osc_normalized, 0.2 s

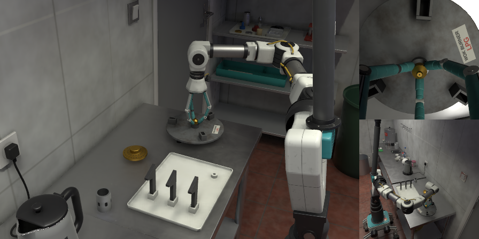R 540 -377 63, 0 0 -100, -69 72 0, 19, tips 0 -15 198, 14 8 199, -14 9 199. Base. Camera 37 989 897, 34 -80 -50, -92 -40 2

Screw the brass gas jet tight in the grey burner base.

[-0.007, 0.001, 0.000, 0.000, -0.001, -0.663, 0.95, 0.000, 0.000, 0.000, 0.000, 0.000, 0.000, 0.000, 0.000, 0.000, 0.000, 0.000, 0.000]
